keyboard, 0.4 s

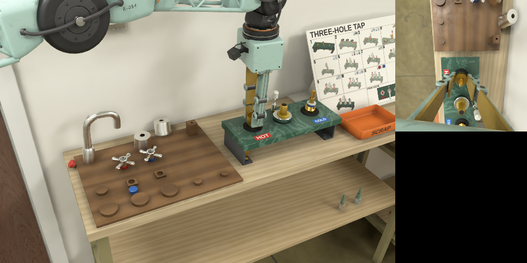R 163 605 949, 2 100 1, -28 0 96, 38. Camera 720, 0 57 82, 100 -1 0

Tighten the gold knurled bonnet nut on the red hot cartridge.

> i1 e35 j1 x11
